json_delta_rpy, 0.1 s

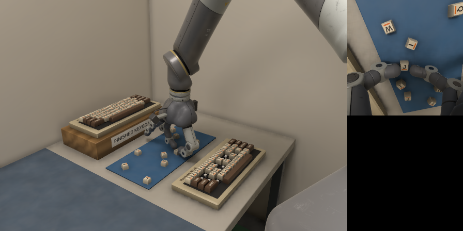R 650 -60 17, 6 0 -100, 100 5 6, 15, tips 0 -20 157, 30 124 157, 0 18 160, -30 124 157. Camera -16 405 497, 76 -51 -41, -56 -83 0

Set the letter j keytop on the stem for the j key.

{"arm": {"grip": 0.09, "thumb": {"thumb_x": 0.0, "thumb_y": 2.5, "thumb_z": 0.0}, "middle": {"middle_x": 0.0, "middle_y": -2.6, "middle_z": 0.0}}}
